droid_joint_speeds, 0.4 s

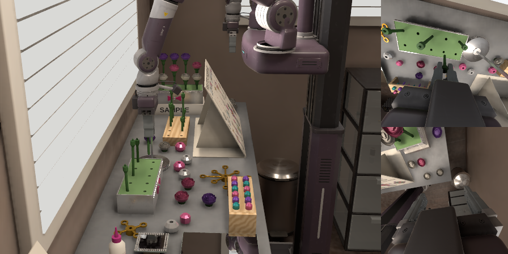R joints 72 28 25 104 0 23 -72, 174 -529 272, 0 0 -100, 0 -100 0, 94. L joints 20 47 26 86 0 22 -20, 443 325 184, -1 0 -100, 0 -100 0, 13. Torso joints 882. Base. Camera 236 1750 741, 5 -93 -35, -100 -6 0

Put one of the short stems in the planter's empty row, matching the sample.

[0.00, 0.00, 0.00, 0.00, 0.00, 0.00, 0.00, 0.00, 0.00, 0.17, 0.02, -0.12, 0.00, -0.07, 0.00, 1.00, 0.000, 0.000, 0.000, 0.000]
